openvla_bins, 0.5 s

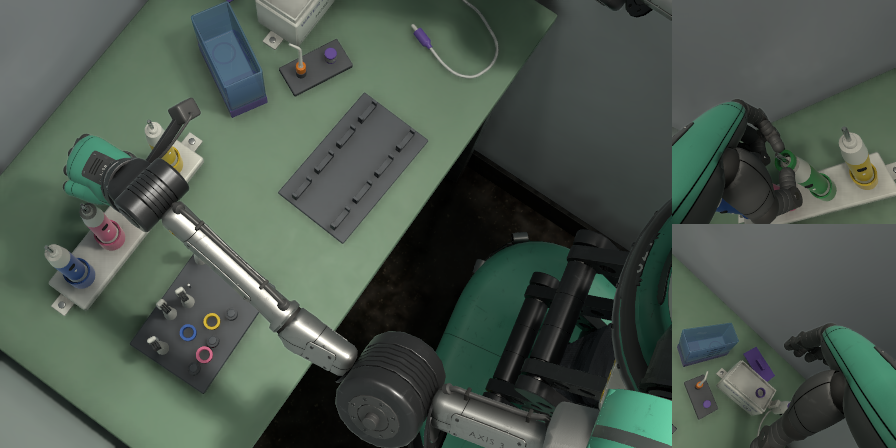R 16 -349 1081, -1 26 97, -91 -41 10, 96, tips 15 -12 123, 21 106 124, 4 106 125, -13 107 122, -28 104 102. L -281 -70 1199, 1 11 99, 89 45 -6, 9, tips 17 -29 106, 18 -63 108, 6 -43 68, -10 -41 61, -21 -40 55. Base. Camera 1309, 2 -26 -97

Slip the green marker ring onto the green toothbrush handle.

128 128 128 128 128 128 255 128 128 128 128 128 128 128 128 128 128 128 128 128 128 128 128 129 134 128 128 128 18 128 128 128 128 128 128 128 128 128 128 128 128 128 128 128 128 128 128
